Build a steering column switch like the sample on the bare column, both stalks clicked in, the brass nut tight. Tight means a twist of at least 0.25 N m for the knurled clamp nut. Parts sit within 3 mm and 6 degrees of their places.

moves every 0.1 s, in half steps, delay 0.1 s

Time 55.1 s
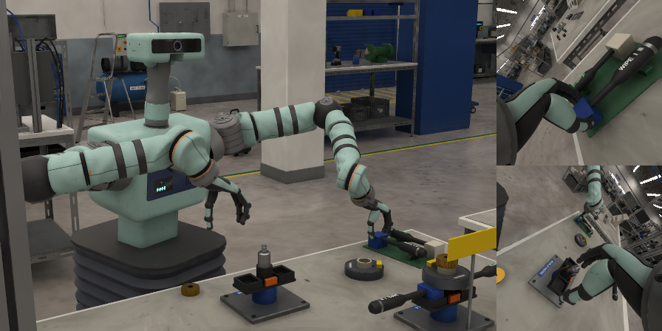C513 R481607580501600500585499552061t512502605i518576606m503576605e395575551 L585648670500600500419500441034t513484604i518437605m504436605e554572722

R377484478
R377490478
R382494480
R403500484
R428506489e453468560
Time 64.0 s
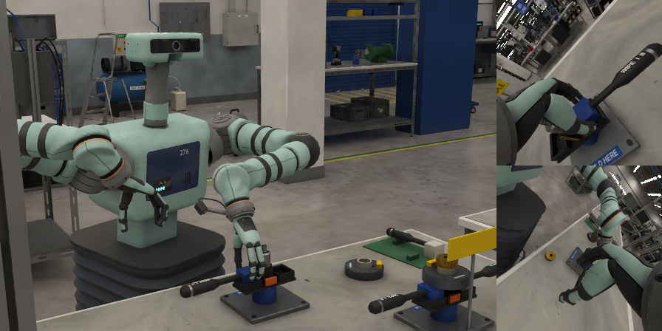C513 R441606572500600500585500552061t512502605i518576606m503576605e353556577 L495634578496600497448501586053t513493604i518427606m503427606e531586659

L536420524504484495500
L562418539506474494500
L584436555504466495500
L601458564502460499500
L607476567502458499500
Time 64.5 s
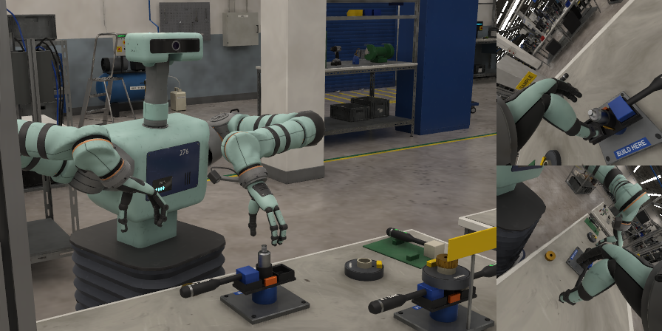C513 R441606572500600500585500552061t512502605i518576606m503576605e353556577 L508616586500600499434500575063t513499604i518424605m503423605e536571666

L610490568502458499500
L610498568502456499500
L608504569502456499500
L608508569500456500500e528506555
L608512569500456500500
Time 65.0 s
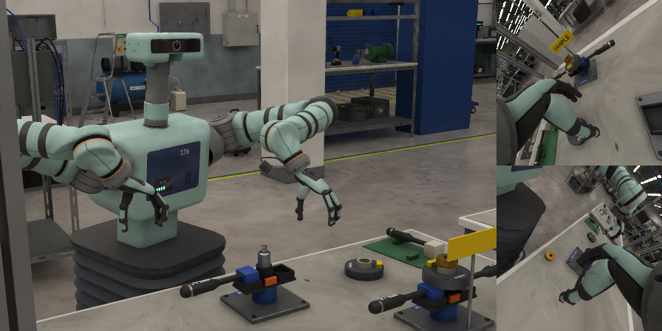C513 R441606572500600500585500552061t512502605i518576606m503576605e353556578 L538614604500600500410500543063t513499604i518424605m503423605e546565683

L608518569502456499500
L608518569502458499500
L607520567500458500500
L606524565500458500500
L604526566501458497500
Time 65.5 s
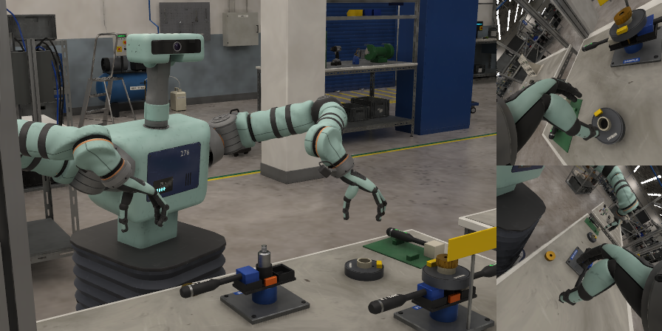C513 R441606572500600500585500552061t512502605i518576606m503576605e353557578 L568619622499600500400499503063t513499604i518424605m503423605e552568698

L604528566501458497500
L603528565500458500500
L603532565500458500500
L601534564501460497500
L597534561501462497500
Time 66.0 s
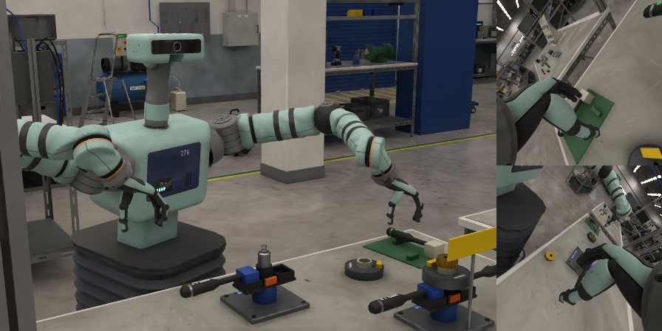C513 R441606572500600500585500552061t512502605i518576606m503576605e353557578 L597627640499600500407499463063t513499604i518424605m503423605e554573703

L579532550501468497500
L557528538501478497500
L528516519499488498500
hold
hold
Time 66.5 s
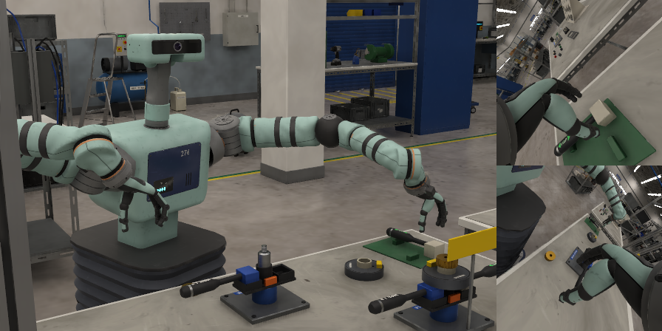C513 R441606572500600500585500552061t512502605i518576606m503576605e353557578 L616636652499600500420499440063t513499604i518424605m503423605e554581699

L496496502
L499498503t500496500i499502500m500503500
L503510501t500494500i499505500m500505500
L506524499
L506534499t500495500i500504500m500505500
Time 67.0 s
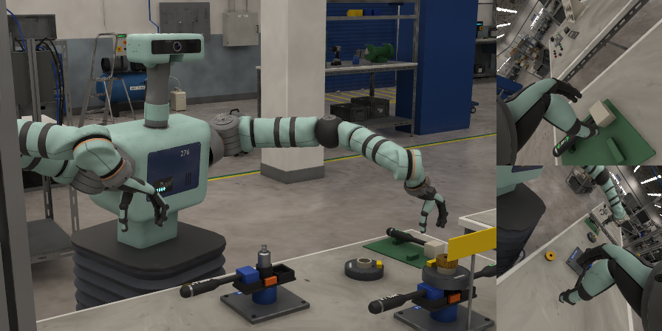C513 R441606572500600500585500552061t512502605i518576606m503576605e353557578 L616637652500600500420500440058t513496604i518426605m503425606e554581699

L504538500t499495500i500504500m500505500
L501532502500502500500t499495500i500504500m500505500
L499526503t500495500i500505500m500505500
L498518501t500496500i500505500m500505500
L496510502t500496500i500505500m500506500
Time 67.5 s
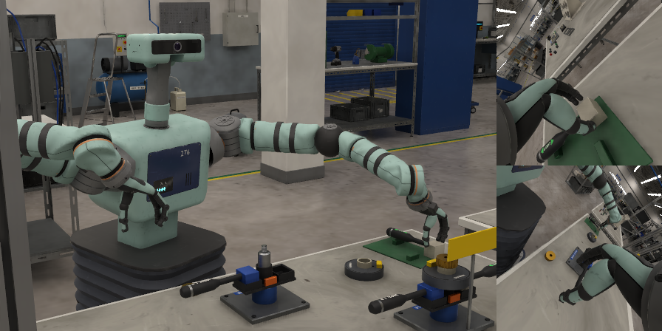C513 R441606572500600500585500552061t512502605i518576606m503576605e353557578 L618646651500600500419500441043t513488604i517432605m503433606e553587696

Lt500496500i500505500m500506500
Lt500499500i500501500m500500499
Lt501491499i500506499m500503499
Lt501480496i500512497m500507498
Lt502473492i500517495m500510497
Li500517496
Lt502473492i499518496m500511497
hold
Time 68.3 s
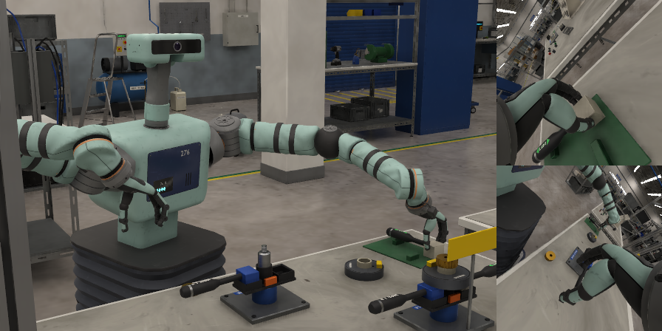C513 R441606572500600500585500552061t512502605i518576606m503576605e353557578 L617648651500600500419500441034t513484604i518437605m503437605e553588696

L498494501
L490474499500504500500
L476454490500510500500
L445450470500524500500
L413454454500538500500
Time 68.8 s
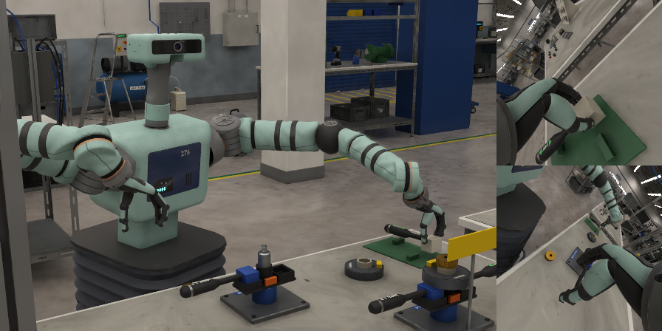C513 R441606572500600500585500552061t512502605i518576606m503576605e353557578 L614642649500600500416500446034t513484604i517438605m503437605e554585698

L397460444500546500500
L392468440500548500500e498468508
L392474438501548502500e496478497
L392476438501550502500e496484488
L392478438499550503500
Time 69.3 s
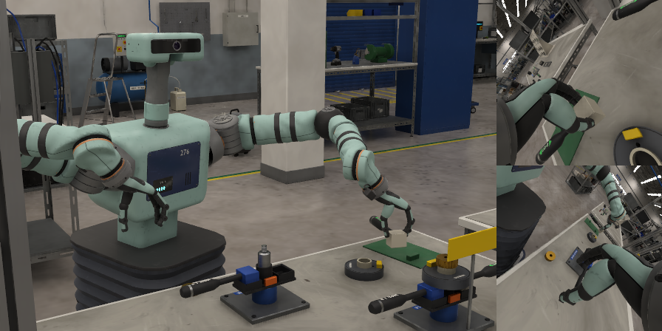C513 R441606572500600500585500552061t512502605i518576606m503576605e353556578 L586633632501600500401501487034t513484604i517438605m503437605e554576704

L392478438499550503500
L392480438501550502500
L389482437501552502500
L391484436501550502500
L392484438498550501500
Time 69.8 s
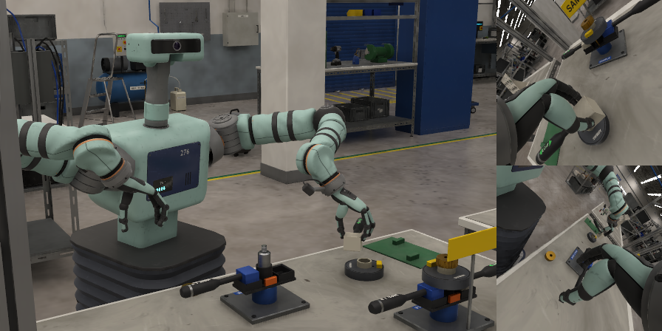C513 R441606572500600500585500552061t512502605i518576606m503576605e353556578 L556629615500600500406500535034t513484604i517438605m503437605e552574696

L392484438498550501500
L392486438501550502500
L392490440501550502500
L396490443498548501500
L413496452498540501500
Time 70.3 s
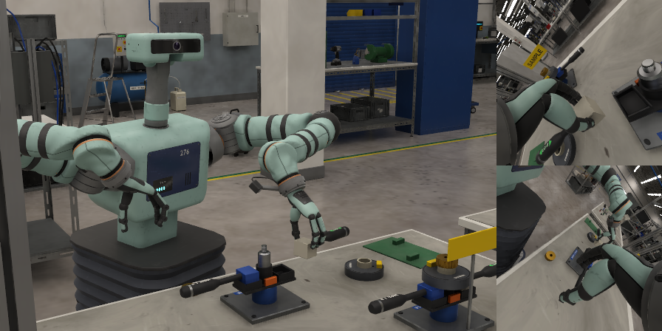C513 R441606572500600500585500552061t512502605i518576606m503576605e353556578 L526626597501600501433500574034t513484604i517438605m503437605e547575681

L436500466498530501500
L466500484498516501500
L489498497
hold
hold
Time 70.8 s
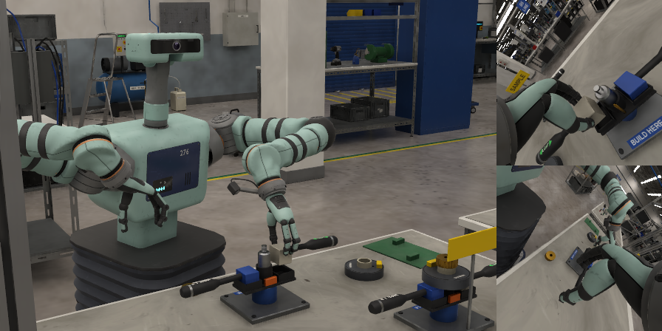C513 R441606572500600500585500552061t512502605i518576606m503576605e353557578 L515626590500600500447500585034t513484604i517438605m503437605e543578673

L497504499505502493500
L495512496509504488500
L496514497507502492500t501473492
L499516503503500496500
L500516504
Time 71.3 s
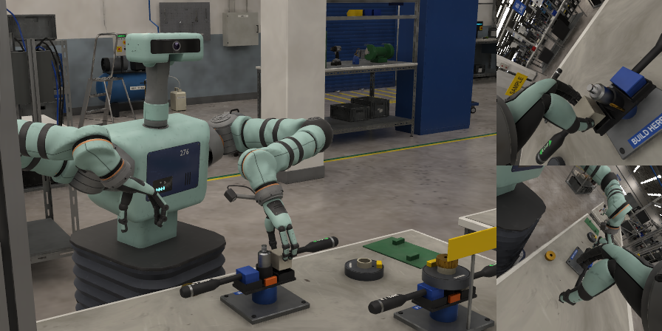C513 R441606572500600500585500552061t512502605i518576606m503576605e353556578 L514629589506600505449499586034t512484604i517438605m503437605e541578670

L500514504
L500514504
L500516504
L499518503
L499516503
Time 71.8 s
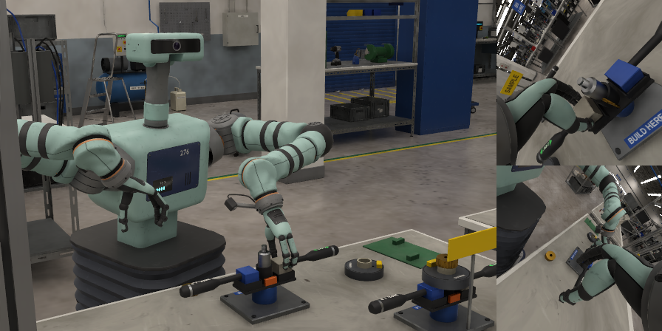C513 R441606572500600500585500552061t512502605i518576606m503576605e353556578 L514635589506600505449499586034t512484604i517438605m503437605e541581670

L500516504
L502522504
L502524504
L502526504
hold
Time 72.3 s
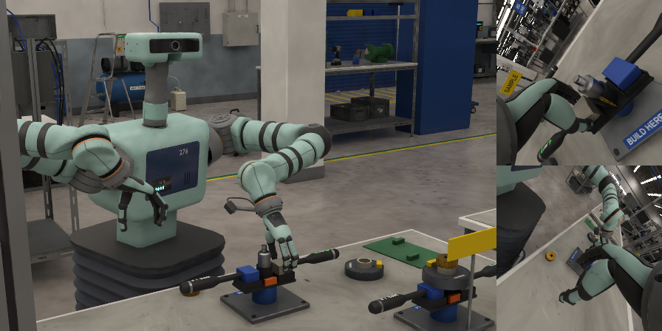C513 R441605572500600500585500552061t512502605i518576606m503576605e353557577 L514636589507600504449500586034t511484604i516438605m503437605e541583670

L502524504
L502516504
L500508504
L500500504
L500492504
L500488504
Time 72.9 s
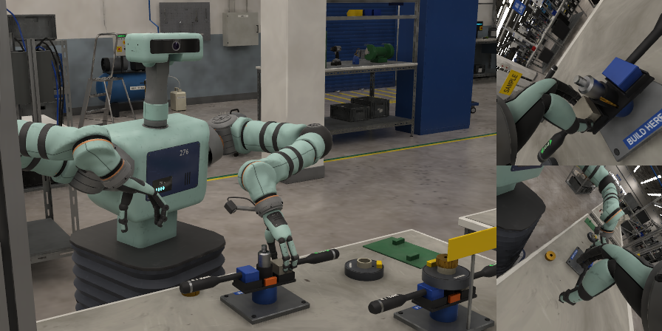C513 R441606572500600500585500552061t512502605i518576606m503576605e353557577 L514635589506600505449499586034t511484604i517438605m503437605e541582670

L500486504
hold
hold
hold
L500496504t502479495i500513497m501508498
L500500504500498500500t500493499i500505499m500503499
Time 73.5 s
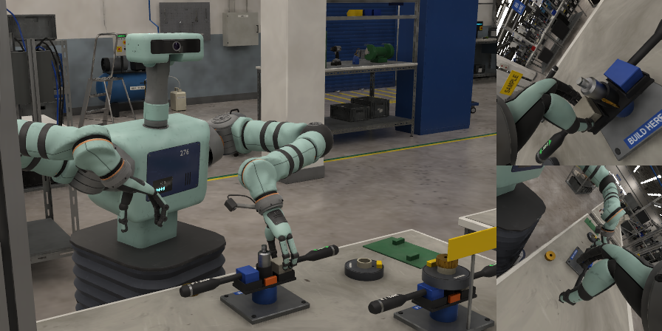C513 R441606572500600500585500552061t512502605i518576606m503576605e353556578 L514634589506600505449499586034t512485604i517438605m503437605e541581670

Lt500501500i500499500m500499500
Li500499500
Lt500501500i500498500m500498500
Lt500502500i500498500m500497500
Lt500506500i500494500m500494500
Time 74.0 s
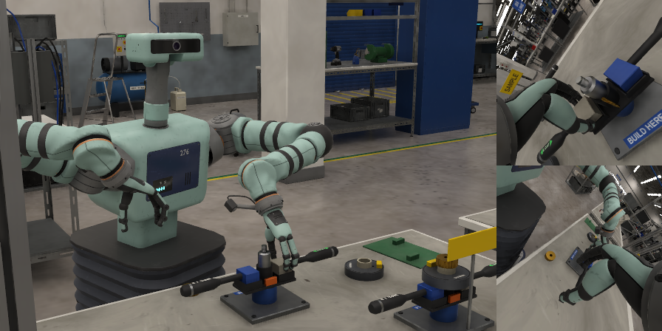C513 R441606572500600500585500552061t512502605i518576606m503576605e353556578 L514635589506600505448499585039t513487605i517435605m503435605e541581670

L499492503t500510500i500490500m500490500
L503468505498502501500t500509500i500490500m500491500
L511444512497508504500
L538436532496528509500
L568440550495548512500
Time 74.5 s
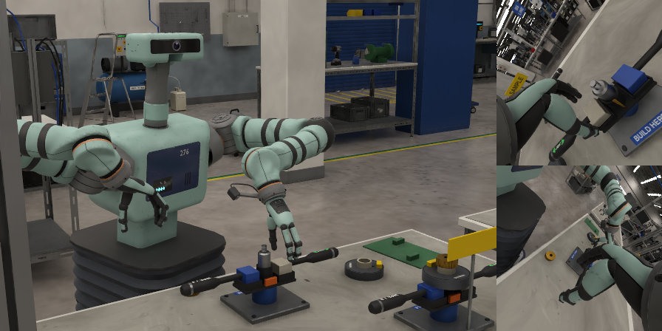C513 R441606572500600500585500552061t512502605i518576606m503576605e353556578 L516627591504600504453499588060t512497605i517424605m503424605e542578672

L587456564496560509500i501500500
L595474571497566504500
L597490570498570501500
L596502568500570500500
L593514568500570500500
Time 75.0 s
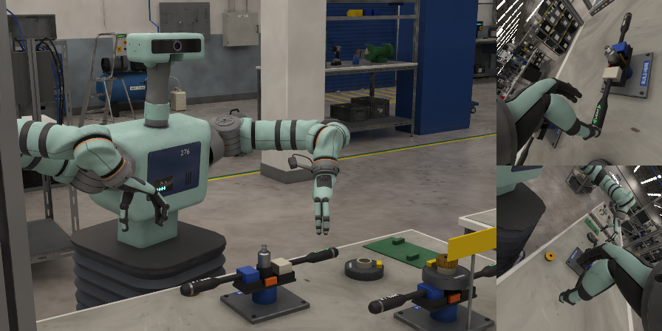C513 R441605572500600500585500552061t512502605i518576606m503576605e353556578 L541619608500600500512500599061t512498605i518424605m503424605e554584701

L591526567500568500500
L586542563500562500500
L576556557502554499500
L551560540502538499500
L526554522502522499500
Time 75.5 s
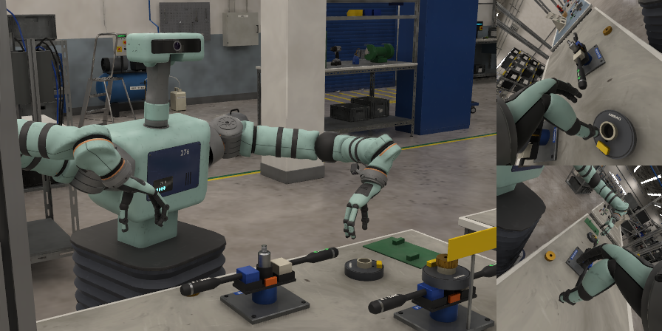C513 R441606572500600500585500552061t512502605i518576606m503576605e353556578 L564630625500600499564501577061t512498605i518424605m503424605e555594709

L510532510
L500510504502502499500
hold
hold
L504510503t500498500i500502500m501503500
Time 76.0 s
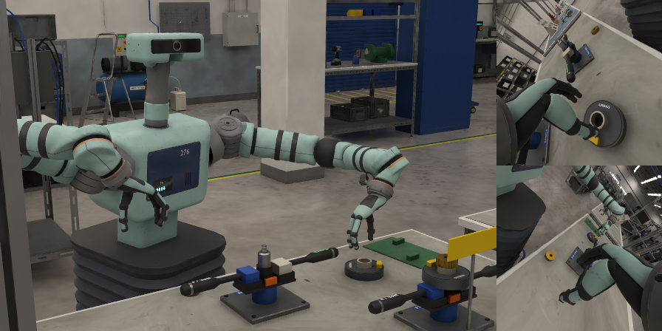C513 R441605572500600500585500552061t512502605i518576606m503576605e353556578 L566636627500600500569500573061t512498605i518424605m503424605e554598708

L506524503500502500500t500495500i500504500m501505500
L505534504i500504500m500505500
L502538504t500496500i500504500m500505500
L501534502t500496500i500505500m500505500
L499528503t500496500m500505500
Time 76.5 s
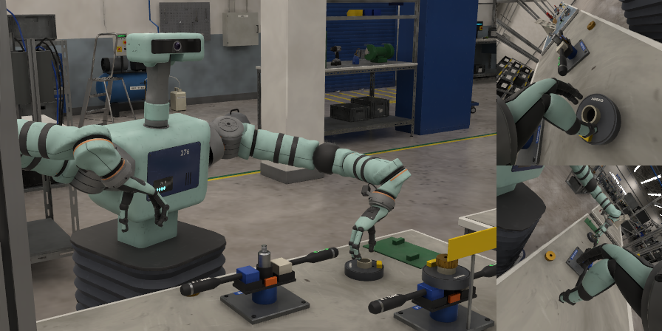C513 R441606572500600500585500552061t512502605i518576606m503576605e353556578 L567644627500600500570500572051t513493605i518429605m503430605e554602707

L496516502t500496500i500505500m500505500
L498508501t500496500i500505500m500505500
Lt500496500i500505500m500505500
L499500503t500496500i500505500m500505500
Lt500496500i500506500m500505500
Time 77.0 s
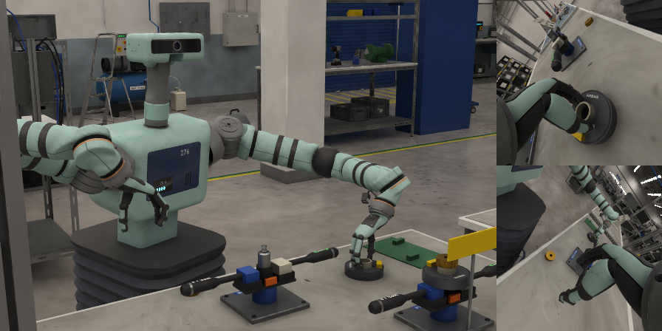C513 R441606572500600500585500552061t512502605i518576606m503576605e353556578 L567648627500600500570500572037t513487605i518437606m504438605e553605706

Lt500496500i500506500m500500499
Lt500495500i500506500m500499500
Lt500499500i500501500m500501500
Lt500492498i499506498m500504499
Lt501485497i499510497m500506499
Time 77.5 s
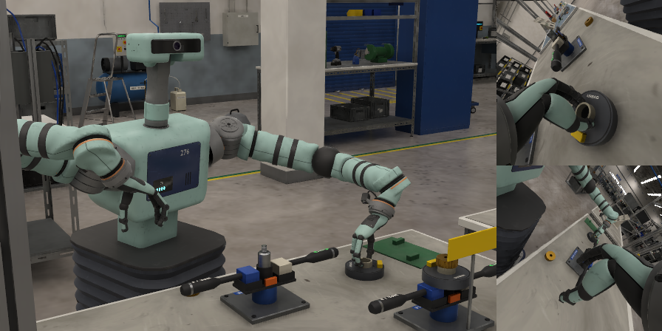C513 R441606572500600500585500552061t512502605i518576606m503576605e353556578 L567648627500600500569500572032t513485605i518441606m504440605e553605706

L499492503t501483496i499511497m500506498
L498468501t502482496i500511497m500507498
L496442500i500512497
L488416495500490500500
L478398489500478500500t501481495
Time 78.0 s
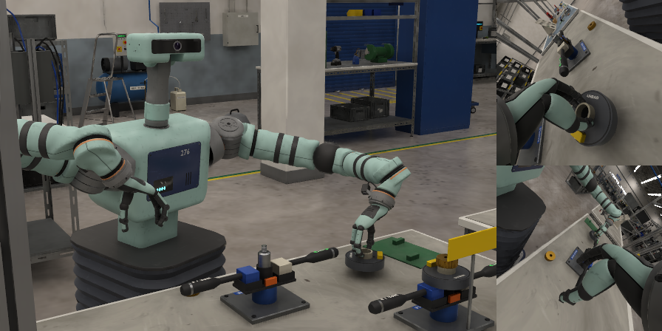C513 R441606572500600500585500552061t512502605i518576606m503576605e353556578 L567640626500600500569500573028t513483604i518443605m503442605e554602707

L457400475500458500500i499512496
L439412463500436500500m501507498
L430428454498426501500
L426442451498424501500
L424454452498422501500
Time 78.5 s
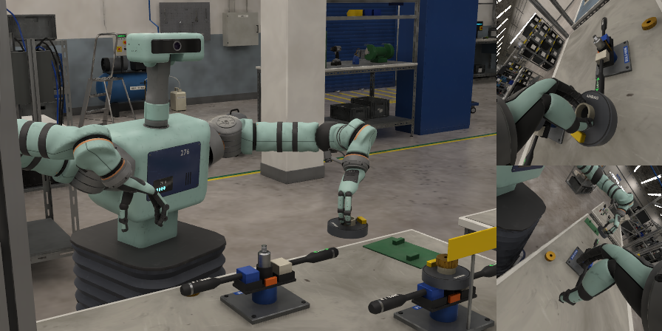C513 R441605572500600500585500552061t512502605i518576606m503576605e353556578 L550616615501600501515499599028t512483604i518444605m504441605e555584710

L423460451498422501500
L423466451498422501500
L426472451498422501500
L426476451498420501500
L424478452498420501500
